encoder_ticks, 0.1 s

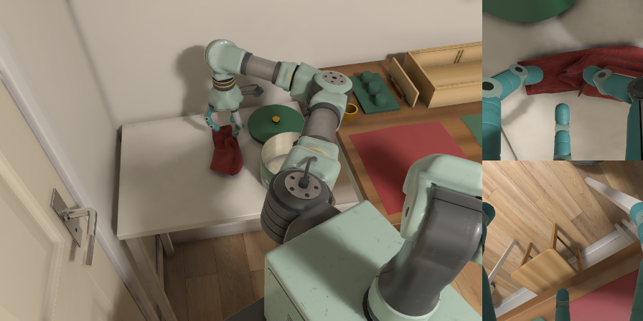R joints 89 4 -78 107 -133 127 148, 378 59 154, 0 0 -100, 0 100 0, 142, tips 0 -82 147, 71 41 147, -71 41 147. L joints 78 37 91 92 59 119 107, 161 697 65, 0 -1 -100, 11 -99 1, 49, tips 0 33 146, 28 -16 146, -28 -17 146. Torso joints 292. Base. Camera -197 -73 884, 30 58 -75, 87 -50 -4
3059,2098,1160,3269,537,3494,3731,142,0,-82,147,71,41,147,-71,41,147,2935,2471,3088,3093,2721,3403,3267,49,0,33,146,28,-16,146,-28,-17,146,292,0,0,2048

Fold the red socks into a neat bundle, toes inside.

3058,2098,1160,3269,537,3494,3731,142,0,-82,147,71,41,147,-71,41,147,2953,2495,3070,3041,2713,3398,3238,50,0,33,146,29,-16,146,-28,-17,146,292,0,0,2048
